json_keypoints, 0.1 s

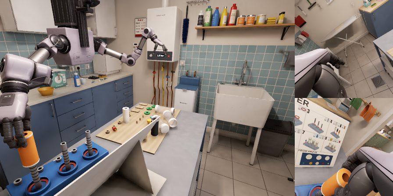R 477 -764 233, 1 -2 -100, 60 -80 2, 33, tips 15 21 124, 22 69 125, 5 68 125, -12 43 56, -28 40 51. L 592 425 424, 0 0 -100, -100 0 0, 96, tips 15 12 123, 26 -105 124, 5 -106 125, -16 -106 122, -40 -102 103. Base. Camera 935 -1012 496, -29 90 -33, 95 31 1
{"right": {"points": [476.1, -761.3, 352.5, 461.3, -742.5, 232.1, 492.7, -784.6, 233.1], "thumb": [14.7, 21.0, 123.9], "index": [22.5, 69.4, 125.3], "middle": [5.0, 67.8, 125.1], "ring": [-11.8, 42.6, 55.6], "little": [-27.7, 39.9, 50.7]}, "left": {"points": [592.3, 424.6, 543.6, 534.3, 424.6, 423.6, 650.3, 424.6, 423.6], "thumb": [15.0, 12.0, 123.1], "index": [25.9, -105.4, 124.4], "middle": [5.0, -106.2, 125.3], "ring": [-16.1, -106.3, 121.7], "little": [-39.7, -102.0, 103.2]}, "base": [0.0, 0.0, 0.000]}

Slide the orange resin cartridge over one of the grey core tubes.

{"right": {"points": [476.0, -761.2, 348.5, 465.6, -748.4, 228.2, 488.3, -778.8, 229.0], "thumb": [16.3, 42.1, 118.8], "index": [21.5, 58.8, 122.6], "middle": [5.0, 57.3, 121.3], "ring": [-11.5, 41.8, 56.1], "little": [-27.4, 39.6, 50.8]}, "base": [-0.3, -0.2, 0.000]}
